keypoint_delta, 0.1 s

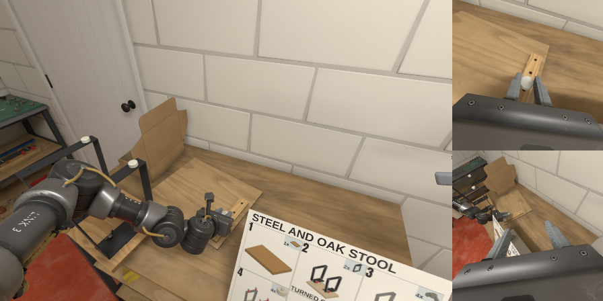R 391 252 280, -47 57 67, 82 0 57, 70. L -5 644 485, 35 56 75, 91 0 -42, 25. Base. Camera 724, 0 60 80, 100 0 0

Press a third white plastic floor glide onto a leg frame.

R500500500 L499442498478500509523500488 B500500500
